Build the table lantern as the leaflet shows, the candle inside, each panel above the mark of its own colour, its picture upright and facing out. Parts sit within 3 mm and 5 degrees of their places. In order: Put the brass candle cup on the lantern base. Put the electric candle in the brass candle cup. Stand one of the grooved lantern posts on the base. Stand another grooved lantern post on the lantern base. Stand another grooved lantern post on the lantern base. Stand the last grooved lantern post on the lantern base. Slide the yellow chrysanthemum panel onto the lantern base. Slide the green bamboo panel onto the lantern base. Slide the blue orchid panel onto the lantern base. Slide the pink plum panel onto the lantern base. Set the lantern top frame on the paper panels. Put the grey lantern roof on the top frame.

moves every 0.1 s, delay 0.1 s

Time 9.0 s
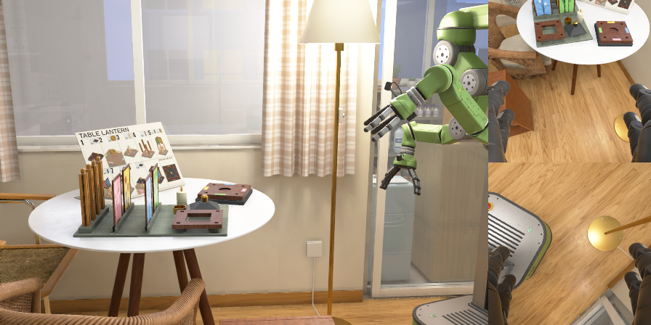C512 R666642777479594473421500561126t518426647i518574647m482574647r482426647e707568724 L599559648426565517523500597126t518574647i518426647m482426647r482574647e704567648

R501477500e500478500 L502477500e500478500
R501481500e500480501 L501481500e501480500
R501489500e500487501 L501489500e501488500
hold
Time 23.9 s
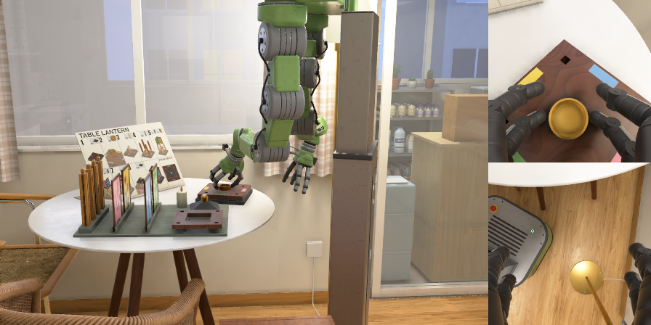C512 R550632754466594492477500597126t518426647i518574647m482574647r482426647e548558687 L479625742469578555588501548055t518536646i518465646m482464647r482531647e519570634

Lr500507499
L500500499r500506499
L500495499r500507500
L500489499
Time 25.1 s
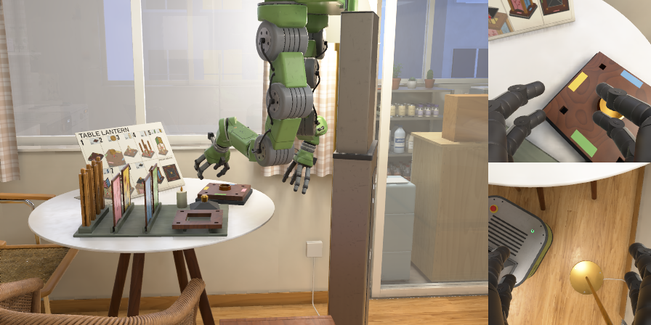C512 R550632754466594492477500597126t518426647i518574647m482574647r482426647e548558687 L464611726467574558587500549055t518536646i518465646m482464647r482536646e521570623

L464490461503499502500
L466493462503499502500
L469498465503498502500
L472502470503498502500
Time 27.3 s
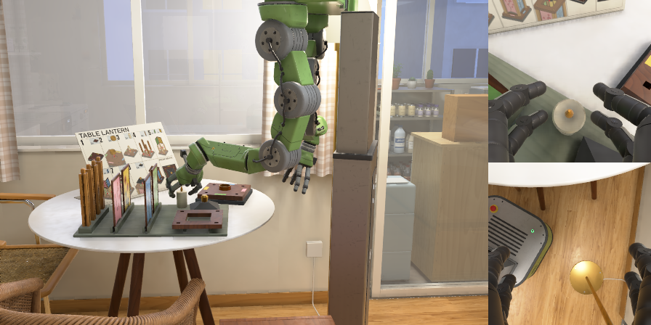C512 R550632754466594492477500597126t518426647i518574647m482574647r482426647e548558687 L441622702463568563586500551050t518533646i518466647m482467646r482533647e525572615

hold
hold
Lm500503500
Lm500504500r500497499
Lm500506500r500495499
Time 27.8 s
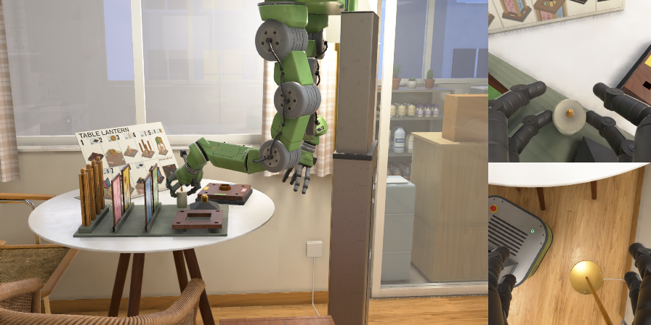C512 R550632754466594492477500597126t518426647i518574647m482574647r482426647e548558687 L441622702463568563586500551050t518533646i518466647m482474647r482526647e525572615

Lm500507499r500494498
Lr500493498
Lm500507498r500492498
hold
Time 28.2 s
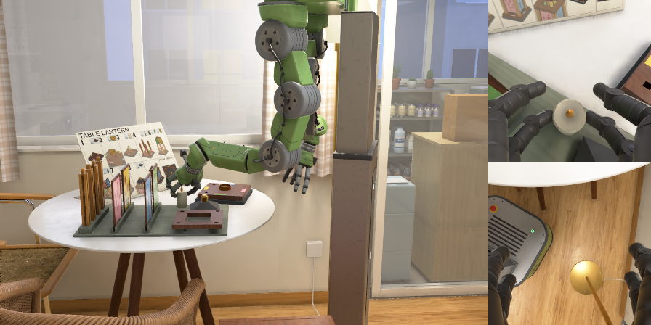C512 R550632754466594492477500597126t518426647i518574647m482574647r482426647e548558687 L441622702463568563586500551050t518533646i518466647m482475647r482525647e525572615

hold
L500495500
L501489501
L505482505
L510479509
L518479518
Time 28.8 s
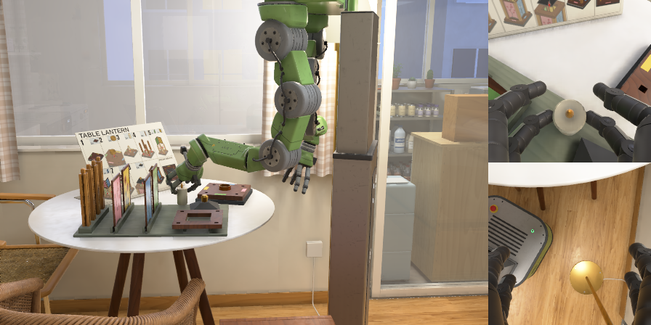C512 R550632754467594492477500597126t518426647i518574647m482574647r482426647e548558687 L442618703463568563586500551050t518533646i518466647m482475647r482525647e525572615

L525481526
L532485533
L536489537
L538492539
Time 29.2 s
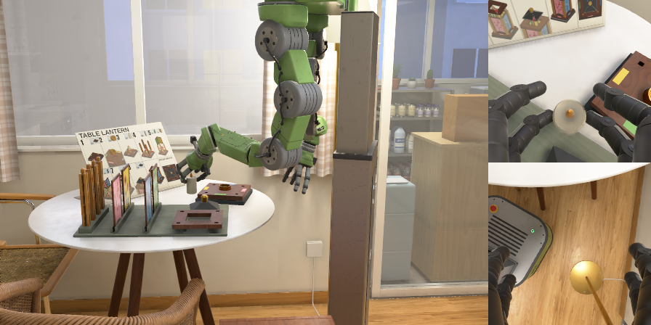C512 R550632754466594492477500597126t518426647i518574647m482574647r482426647e548558687 L451610712463568563586500551050t518533646i518466647m482475647r482525647e525571615

L538493539
L538494539
L537495538
L533499533
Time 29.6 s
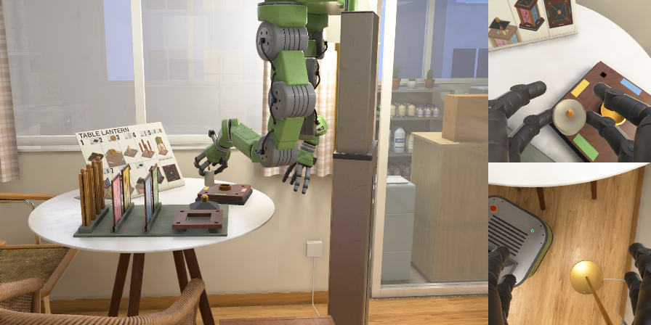C512 R550632754467594492477500597126t518426647i518574647m482574647r482426647e549558687 L467608729463568563586500551050t518533646i518466647m482475647r482525647e522570620

L528502527
L520504519
L512504511
L505504504
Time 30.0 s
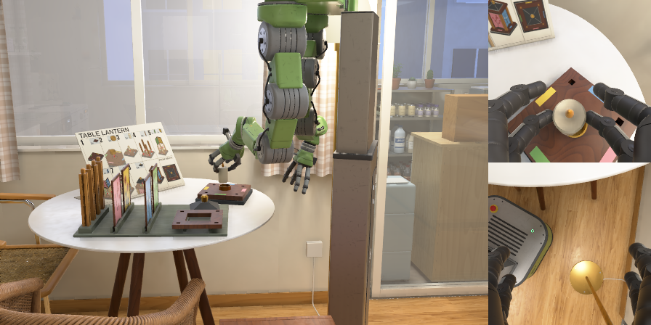C512 R550632754466594492477500597126t518426647i518574647m482574647r482426647e549558687 L478608741463568563586500551050t518533646i518466647m482475647r482525647e521569627

hold
hold
hold
hold
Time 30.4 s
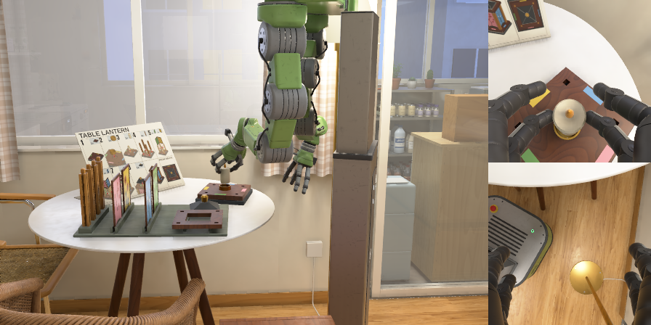C512 R550632754466594492477500597126t518426647i518574647m482574647r482426647e548558687 L479609742463568563586500551050t518533646i518466647m482475647r482525647e521569628

L500501499
L500503499
L500505498500500501500
L500506498
L500507499
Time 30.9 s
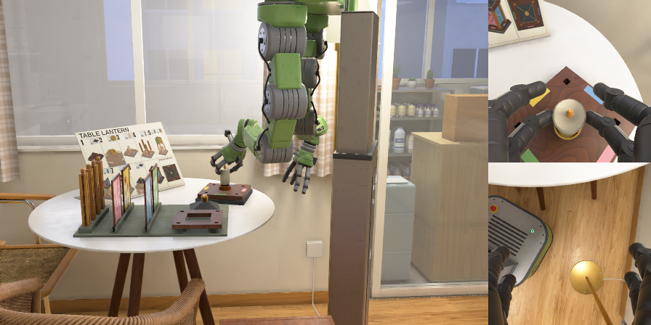C512 R550632754466594492477500597126t518426647i518574647m482574647r482426647e548558687 L479611742463568563586500551050t518533646i518466647m482475647r482525647e521570628

L500507499
L500508499
L500508499
L501507500
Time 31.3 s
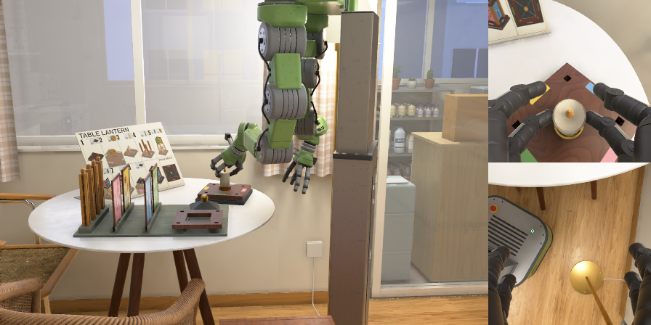C512 R550632754466594492477500597126t518426647i518574647m482574647r482426647e548558687 L479614742463568563586501551050t518533646i518466647m482475647r482525647e521570628

L501505499
L501503499
hold
L500500499
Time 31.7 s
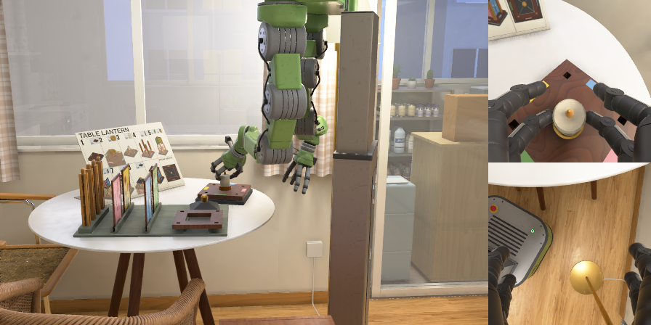C512 R550632754466594492477500597126t518426647i518574647m482574647r482426647e548558687 L479616742463568563586501551050t518533646i518466647m482475647r482525647e522570628

hold
Lt500501500i500499500m500491500r500509500
Lm500487500r500513500
Lm500487500r500513500
Lt500501500
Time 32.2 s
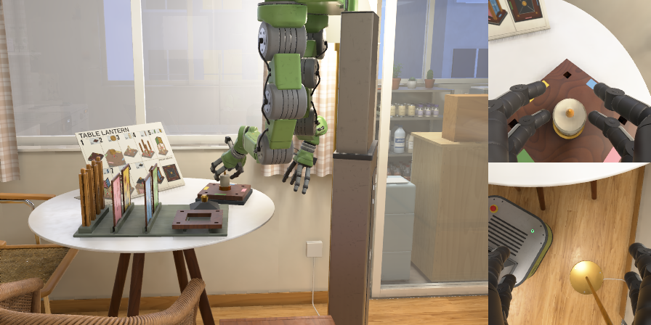C512 R550632754466594492477500597126t518426647i518574647m482574647r482426647e548558687 L479617742463568563586501551052t518534646i518466647m482467647r482533647e522570628

Lm500499500r500501500
Lm500502500r500497500
Lm500503500
hold
hold
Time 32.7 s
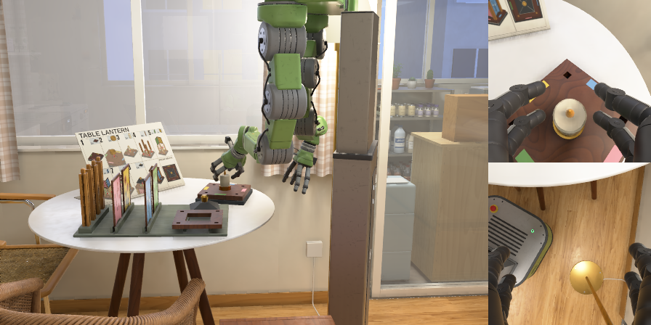C512 R550632754466594492477500597126t518426647i518574647m482574647r482426647e548558687 L479617742463568563586501551052t518534646i518466647m482464647r482535647e521570628

hold
L500493499t500498500i500504499m500504499r500497500
L499485499t500494499i500509498m500509498r500491498
L496475497500498500500t500499500i500501500m500501500r500499500
L491469492500497500500
